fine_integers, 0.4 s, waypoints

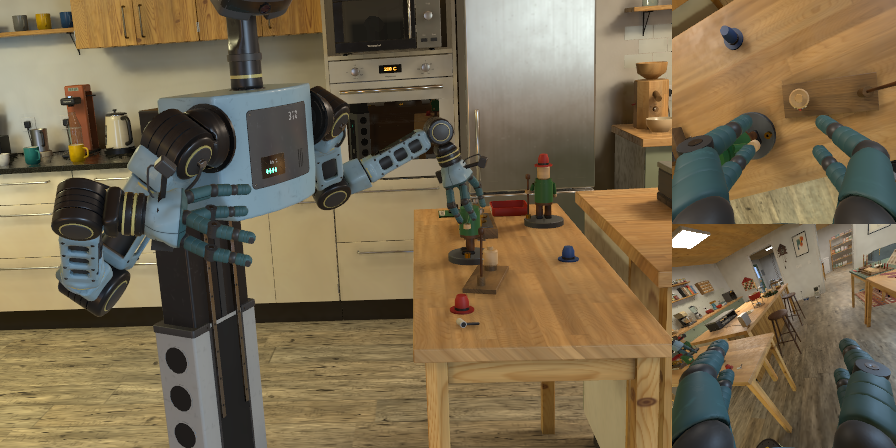R 286 -363 358, 75 64 -19, 56 -76 -33, 112, tips 19 -66 131, 19 66 131, -19 66 131, -19 -66 131. L 258 621 161, 29 18 -94, 5 -98 -18, 65, tips 19 40 131, 19 -41 131, -19 -40 131, -19 41 131. Base. Camera 952 -1235 599, -49 84 -22, 87 49 -7
28582,-36299,35841,-19976,-3671,-14486,11170,1858,-6584,13116,1857,6569,13121,-1857,6569,13121,-1857,-6568,13122,25765,62103,16069,-29263,-310,-4399,6485,1892,4030,13061,1857,-4075,13087,-1857,-4047,13075,-1857,4078,13074,0,0,0

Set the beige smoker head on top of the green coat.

28572,-36354,35838,-19954,-3674,-14496,11170,1858,-6583,13117,1857,6567,13123,-1857,6567,13123,-1857,-6567,13123,27157,58759,12734,-27335,-8453,-7237,6500,1891,4027,13065,1857,-4124,13079,-1857,-4082,13075,-1857,4103,13073,-10,13,0
